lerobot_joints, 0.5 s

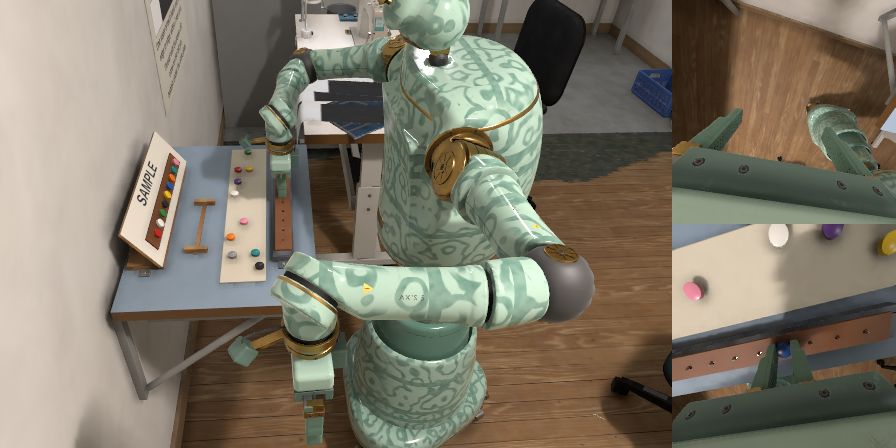R joints 74 44 -82 124 108 -113 117, 376 -160 891, -1 0 -100, -3 -100 0, 19. L joints 31 101 -20 100 137 -111 43, 363 546 1056, 0 0 -100, 0 -100 0, 110. Torso joints 316. Base. Camera 400 966 1712, -11 -76 -64, -99 12 3
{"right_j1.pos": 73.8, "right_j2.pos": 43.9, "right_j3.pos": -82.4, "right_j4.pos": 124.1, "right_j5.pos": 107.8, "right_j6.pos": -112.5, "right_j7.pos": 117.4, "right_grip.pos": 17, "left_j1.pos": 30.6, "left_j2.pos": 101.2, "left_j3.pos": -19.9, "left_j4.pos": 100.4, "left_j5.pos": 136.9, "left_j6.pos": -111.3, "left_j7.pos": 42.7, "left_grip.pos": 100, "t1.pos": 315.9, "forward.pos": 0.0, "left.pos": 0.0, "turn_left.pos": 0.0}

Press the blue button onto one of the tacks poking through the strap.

{"right_j1.pos": 73.9, "right_j2.pos": 44.1, "right_j3.pos": -82.5, "right_j4.pos": 124.3, "right_j5.pos": 108.0, "right_j6.pos": -112.3, "right_j7.pos": 117.2, "right_grip.pos": 26, "left_j1.pos": 30.6, "left_j2.pos": 101.3, "left_j3.pos": -19.7, "left_j4.pos": 100.4, "left_j5.pos": 137.2, "left_j6.pos": -111.5, "left_j7.pos": 42.8, "left_grip.pos": 100, "t1.pos": 315.1, "forward.pos": 0.0, "left.pos": 0.0, "turn_left.pos": 0.0}
